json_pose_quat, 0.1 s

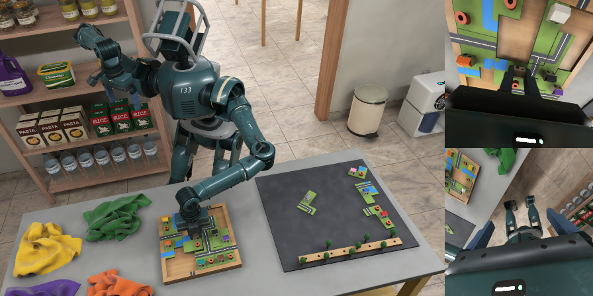R 350 -42 405, 0 0 -100, 0 -100 0, 110. L 527 325 52, 0 0 -100, -66 75 0, 21. Base. Camera 1008 798 1090, -60 -40 -69, -49 87 -8
{"right": {"position": [0.350, -0.042, 0.405], "rotation": [0.001, -1.000, 0.000, 0.000], "gripper": 0.110}, "left": {"position": [0.527, 0.325, 0.052], "rotation": [0.000, 0.353, -0.936, 0.003], "gripper": 0.021}, "base": [0.000, 0.000, 0.000]}

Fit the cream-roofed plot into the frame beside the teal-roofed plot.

{"left": {"position": [0.527, 0.325, 0.047], "gripper": 0.000}}
